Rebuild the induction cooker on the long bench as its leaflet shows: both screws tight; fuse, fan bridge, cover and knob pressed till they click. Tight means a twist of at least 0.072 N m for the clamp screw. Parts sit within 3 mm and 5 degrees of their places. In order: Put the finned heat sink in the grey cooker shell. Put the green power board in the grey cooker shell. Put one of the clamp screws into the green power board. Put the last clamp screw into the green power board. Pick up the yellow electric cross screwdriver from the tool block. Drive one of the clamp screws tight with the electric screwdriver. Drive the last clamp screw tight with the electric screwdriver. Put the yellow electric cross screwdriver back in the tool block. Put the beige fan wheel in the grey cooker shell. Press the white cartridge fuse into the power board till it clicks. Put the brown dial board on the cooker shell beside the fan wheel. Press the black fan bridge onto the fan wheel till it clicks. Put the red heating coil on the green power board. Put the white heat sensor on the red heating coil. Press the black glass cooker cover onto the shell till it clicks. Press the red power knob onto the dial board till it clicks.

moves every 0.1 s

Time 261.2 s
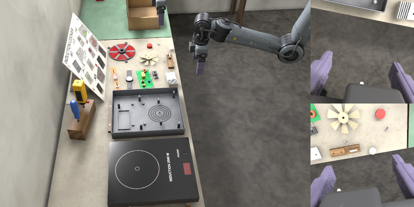C547 R506722611500600500493500600094e596674616 L547724518500600500493500600094e634686499

hold
R505502500500498500500 L503501495
R512505500500496500500 L509504488500499500500
R524510499500492500500 L518508477500498500500
R536514499500488500500 L525511465500497500500
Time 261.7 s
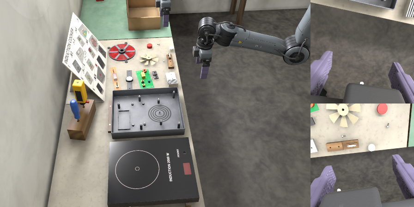C547 R513725611500600500484500599094e602678616 L552726510500600500491500600094e639687497

R543517498500485500500 L529512459500497500500
R544518498500484500500 L531513457500497500500
R543517499500484499500 L530513457500497500500
R544517499500485499500 L530513457499497500500
R544518499500485500500 L530513457499496500500
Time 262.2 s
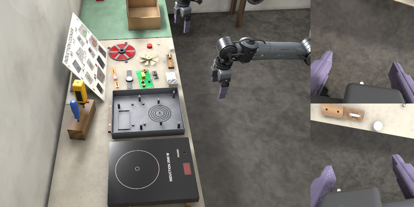C547 R538734611500600500456500590094e625686616 L569733487500600500485500599094e657687496

R544518499500484500500 L531513457500496500500
R543517499500484500500 L531513457500497500500
R543517499500485500500 L530513457499497500500
R536514499500488499500 L529513457499496500500
R525510499500491499500 L529513458500496499500
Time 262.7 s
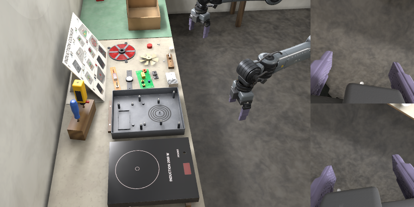C547 R560743610500600500433500575094e648687616 L586741463500600500478499598094e666685504

R513505500500495500500 L523511465
R505502500500498500500 L516507475499498500500
L509504486
L503502495
hold
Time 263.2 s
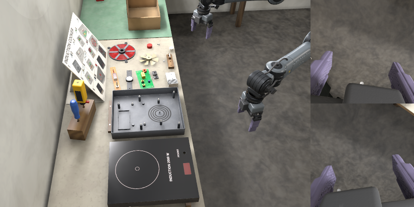C547 R562744610500600500431500572094e652687617 L592744453500600500476500597094e665685507

hold
hold
B503501501
B510503504
B519506507
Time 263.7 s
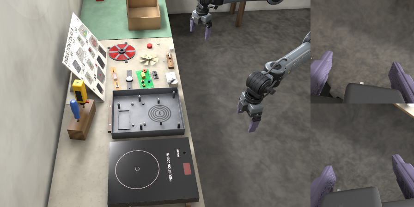C547 R559744609500600500430500572094e650687616 L591744452500600500475500597094e664685506

B528510510
L498499499 B537513514
B545516517
B551518519
B555520521
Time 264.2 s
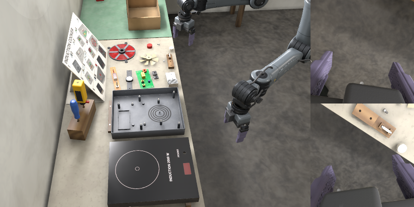C547 R533744592500600500426500567094e626687606 L574744438500600500469500595094e646685498

B559521523
B562522524
B563522524
R500500500 B563522523
B561521523
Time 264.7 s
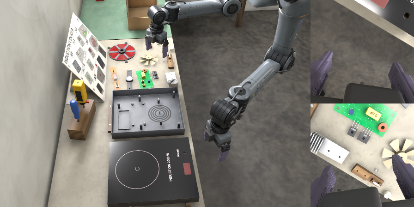C547 R497744566500600500420500560094e588687588 L552744416500600500461500592094e618685482

B557520522
B552519520
B547517517
B540514515
B532511512
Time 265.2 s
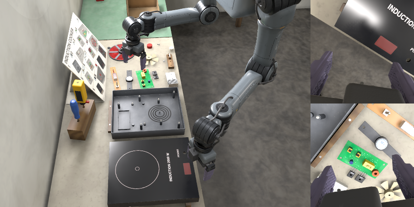C547 R471744543500600500416500555094e559687571 L537743397500600500455500589094e597685467

B523508509
B514504505
hold
hold
hold
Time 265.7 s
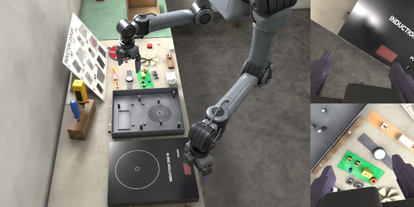C547 R467744539500600500416500554094e553687567 L534744394500600500454500589094e592685464

hold
hold
hold
hold
R507503501500497500474
R516507503500494500500
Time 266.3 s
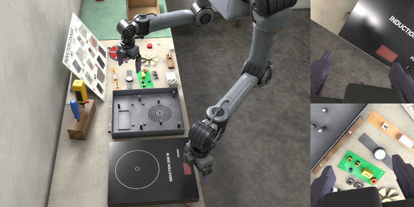C547 R468744539500600500415500552094e554687567 L534744394500600500454500589094e592685464

R529511507500490500500
R537515509500486500500
R542517509500485500500
R542517509500485500500
R542517509500484500500
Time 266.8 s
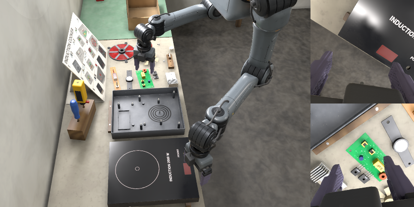C547 R488752543500600500404500530068e569682578 L534744394500600500454500589094e592685464

R542517510500484500500
R542517510500485500500
R542517509499485500500
R542517509499485499500
R540517508500485499500
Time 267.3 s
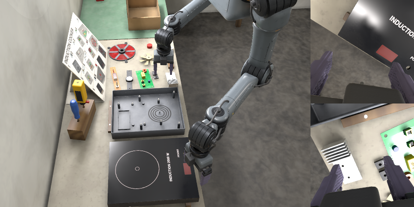C547 R511762549500600500400500500068e575672602 L534744394500600500454500589094e592685464

R531513506500489500500
R520508505500493500500
R510504502500496500500
hold
R500500500
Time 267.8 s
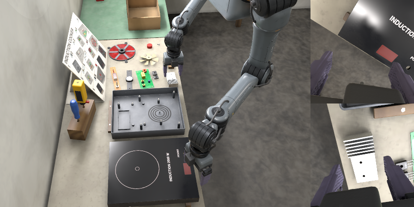C547 R521766551500600500401500487068e570668613 L534744394500600500454500589094e592685464

hold
R500501500
R500506500
R500513500
R500520500499500499500
R499524500
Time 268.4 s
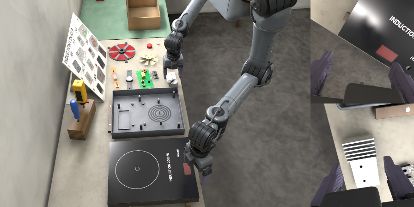C547 R521771551500600500401500487068e569669611 L534744394500600500454500589094e592685464

R500520499
R500512500
R500505501
hold
R500500500
R500500499500500500460
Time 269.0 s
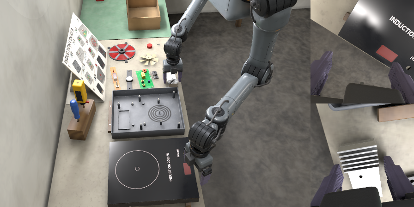C547 R521777551501600500401501487068e567671609 L534744394500600500454500589094e592685464

R500500500500500500460
R500500500500500500460
hold
R500500500500500500460
R500500500500500500460
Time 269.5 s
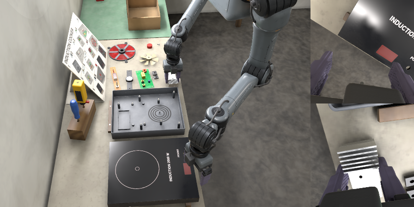C547 R521778551501600500401501487050e567671609 L534744394500600500454500589094e592685464

R500500500500500500490
R500500500500500500490
R500500500500500500490
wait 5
R500491500e506497501
R499480499e509494503
R497469497e511493503
R493462493e513496499
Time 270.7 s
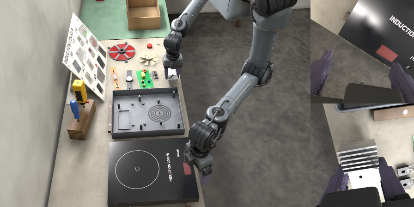C547 R520767550501600500401500487050e570669610 L534744394500600500454500589094e592685464

R487467485e510504488
R480478476e502514476
R473488467500501500500e491521468
R467495462e481525464
R465499460500501500500e474524463
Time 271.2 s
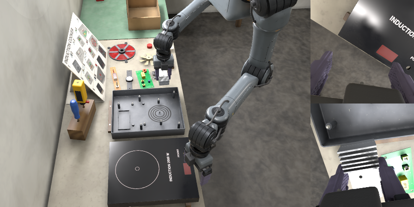C547 R507759534501600500401501489050e568677597 L534744394500600500454500589094e592685464

R466499459500501500500e470521464
R466499459500501500500e468518465
R465499460500501500500e467515464
R465499459e466511464
R465499459500501500500
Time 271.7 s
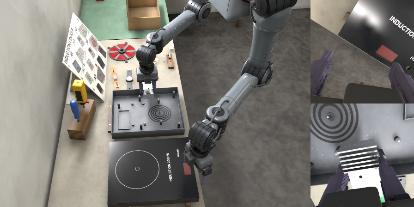C547 R488759511501600500400501490050e550686576 L534744394500600500454500589094e592685464

R465499460500502501500
R465499460
R466499460500501500500
R467499460
R469502463
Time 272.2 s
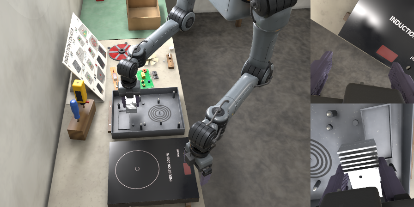C547 R469759489501600500400501492050e529686556 L534744394500600500454500589094e592685464

R474508470499501501500
R482519479
R490528488
R496526496500500500500
R499519500
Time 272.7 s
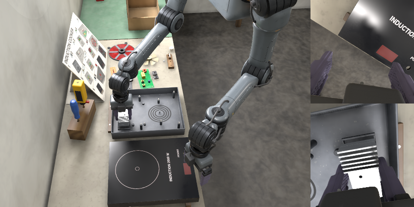C547 R462771481501600500400501493050e515680544 L534744394500600500454500589094e592685464

R500510501
hold
hold
R500503500
R500507500500501500500
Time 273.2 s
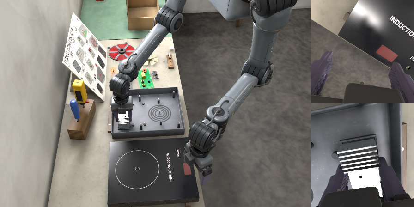C547 R462774481501600500400501493050e514679543 L534744394500600500454500589094e592685464

R500507500
R500506500
R500504500
R500501500
hold
hold
R500500500500500500512
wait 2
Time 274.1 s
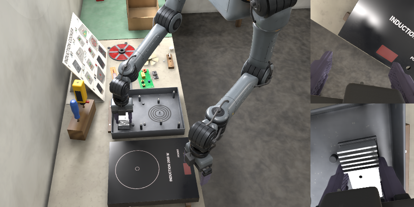C547 R462776481501600500400501494050e513679542 L534744394500600500454500589094e592685464

hold
hold
hold
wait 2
R500491500
R501481501500500500474
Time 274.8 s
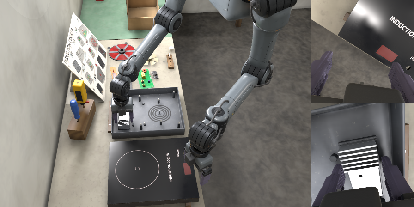C547 R462774481500600499400500494062e514679542 L534744394500600500454500589094e592685464

R502472506
R504468514500499499500
R507475528500498499500
R510487541501498500500
R513496549501497500500
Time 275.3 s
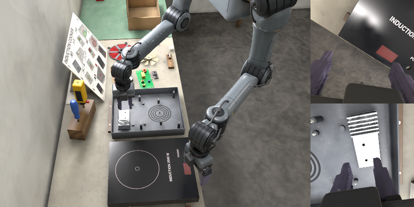C547 R465761492501600500400500492036e525685555 L534744394500600500454500589094e592685464

R514499552500497499500
R514500553500497499500
R514501553501497500500
R514501553501497500500
R514500553500497500500
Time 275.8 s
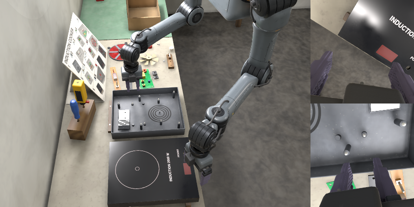C547 R472761521501600500401501486036e542687572 L534744394500600500454500589094e592685464

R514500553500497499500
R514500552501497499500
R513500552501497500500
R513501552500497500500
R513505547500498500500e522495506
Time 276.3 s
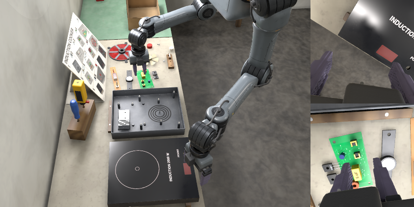C547 R480761550501600500402501480036e558685579 L534744394500600500454500589094e592685464

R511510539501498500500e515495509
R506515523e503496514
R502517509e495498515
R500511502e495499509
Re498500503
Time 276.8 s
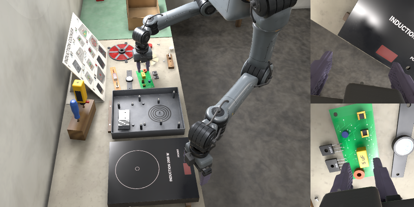C547 R483768562501600501402502478036e561683584 L534744394500600500454500589094e592685464

hold
hold
hold
R506500501
R513500503
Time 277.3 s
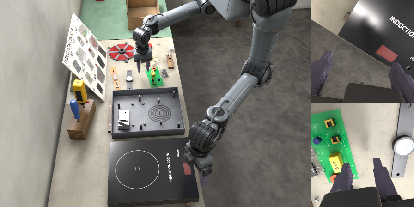C547 R484768562501600501402501478036e562683585 L534744394500600500454500589094e592685464

R522501506500499499500
R527501507
R523500506499499500500
R516500504
R507500502
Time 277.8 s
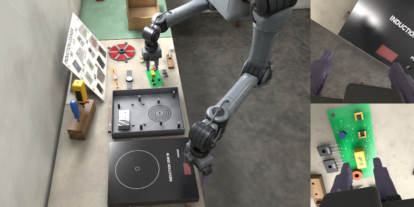C547 R496768565502600500403502477036e571679590 L534744394500600500454500589094e592685464

hold
hold
R500507500
R500513500
R500518500501499500500
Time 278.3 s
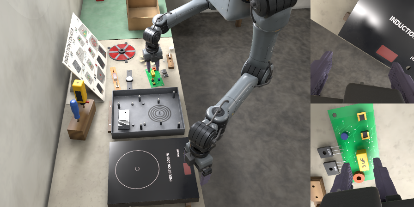C547 R496771565502600500403502477036e570679591 L534744394500600500454500589094e592685464

R499520500
R500517501
R501511501
R500505500
hold
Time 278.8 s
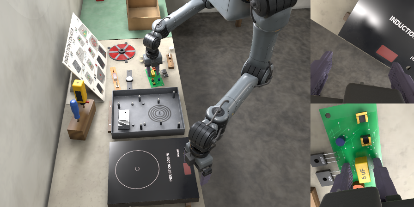C547 R496778565502600501403502476036e565679595 L534744394500600500454500589094e592685464

hold
R500500500500500500464
hold
hold
hold
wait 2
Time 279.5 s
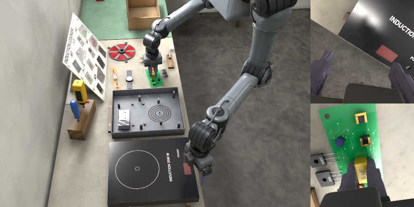C547 R496778565502600501403502476018e565679595 L534744394500600500454500589094e592685464

hold
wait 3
Re497498505
Re489496516
Re482495524
Re478494526
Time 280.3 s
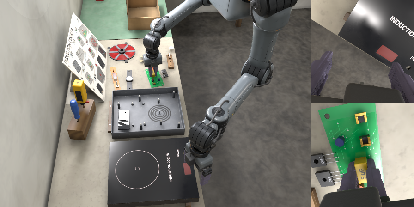C547 R496778565502600501403502476017e561678601 L534744394500600500454500589094e592685464

Re476492525
Re474491524
Re472490522
Re471490520
R500494500e481491515
